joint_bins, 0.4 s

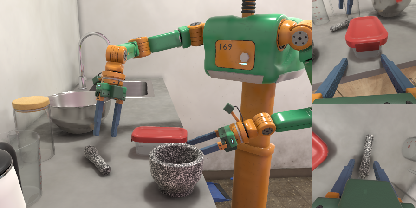R joints 74 42 -77 76 -107 69 133, 501 -199 90, 33 11 -94, 93 -18 31, 45. L joints -12 29 -43 110 -140 16 -30, 305 -39 19, 53 -76 -38, -82 -58 0, 80. Torso joints 908. Camera 960 418 378, -71 -65 -26, -67 74 -1

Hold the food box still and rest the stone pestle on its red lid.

123 124 126 120 119 119 135 144 128 128 128 128 128 128 128 255 128
